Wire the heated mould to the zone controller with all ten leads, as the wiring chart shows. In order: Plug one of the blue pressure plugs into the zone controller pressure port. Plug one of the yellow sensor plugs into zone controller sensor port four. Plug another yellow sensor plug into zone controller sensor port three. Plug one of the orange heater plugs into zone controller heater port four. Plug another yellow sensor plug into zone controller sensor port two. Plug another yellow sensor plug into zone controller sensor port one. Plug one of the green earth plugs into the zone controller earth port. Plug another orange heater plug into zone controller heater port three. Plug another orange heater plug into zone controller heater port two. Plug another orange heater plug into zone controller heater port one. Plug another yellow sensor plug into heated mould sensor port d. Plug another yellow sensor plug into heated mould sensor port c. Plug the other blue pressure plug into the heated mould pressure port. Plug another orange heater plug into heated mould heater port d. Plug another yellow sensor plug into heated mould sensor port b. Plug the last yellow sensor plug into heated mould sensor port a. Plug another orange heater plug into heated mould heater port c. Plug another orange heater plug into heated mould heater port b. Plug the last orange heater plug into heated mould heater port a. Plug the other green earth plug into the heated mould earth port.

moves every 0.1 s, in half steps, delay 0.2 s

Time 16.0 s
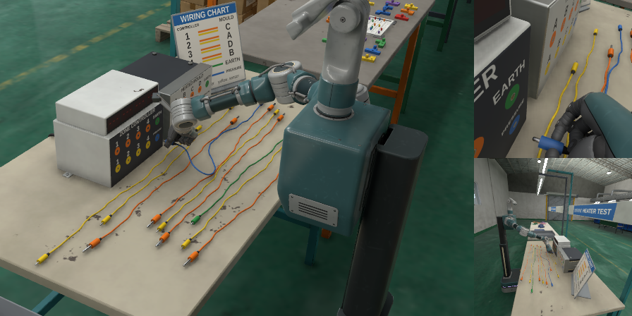C532 R464767686460591510542509590001t517536606i518559607m506545563r490542556l478542551e547687644

R485500511503504505500
R482500514502504507500
R482500514503502505500
R488500511503502503500
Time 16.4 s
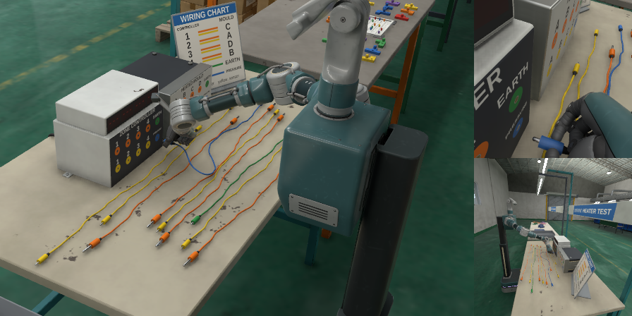C532 R461767688458590512544509590001t517536606i518559607m506545563r490542556l478542551e545688642

R489498504
R490498502
R490498502
hold
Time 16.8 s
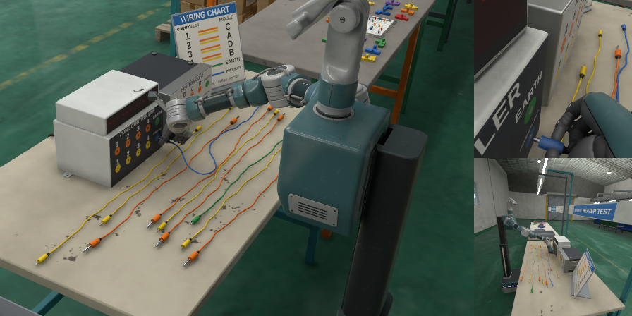C532 R458767690457589513544508589001t517536606i518559607m506545563r490542556l478542551e542689641

hold
hold
hold
hold
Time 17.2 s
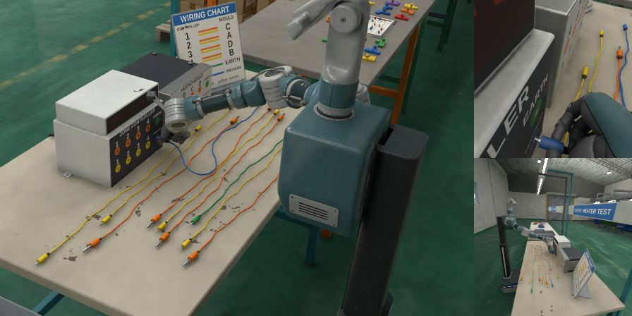C532 R458767690457589513545508589001t517536606i518559607m506545563r490542556l478542551e541690640

R494496498t503520487i504481487r500501500
R490496496t504522486i505479486
R487496497t504522485i505478485
R484496497
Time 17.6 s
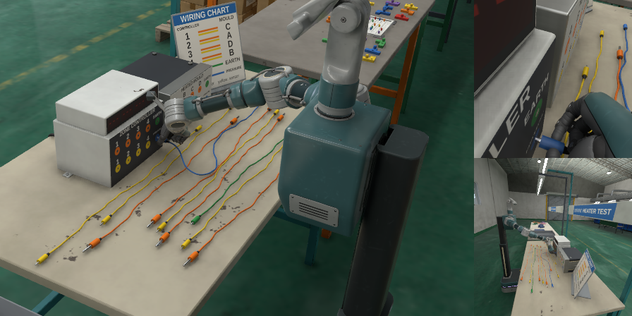C532 R457767690457589513545508589000t517536605i518559607m506545563r490542556l478542551e541690640

R481496497
R477496496
R472494499
R466494499
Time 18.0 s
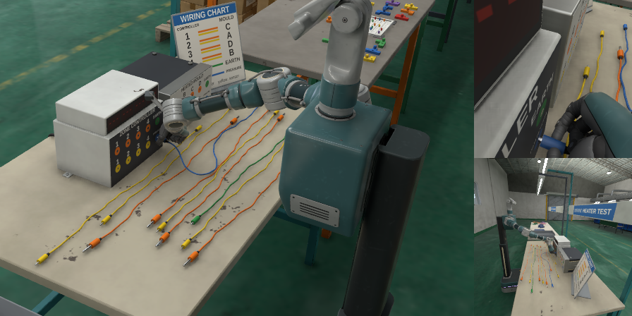C532 R456767691457589514545508589000t516537605i518559607m506545563r490543556l478542551e539690639

hold
R476496497
R486498501
R493498505
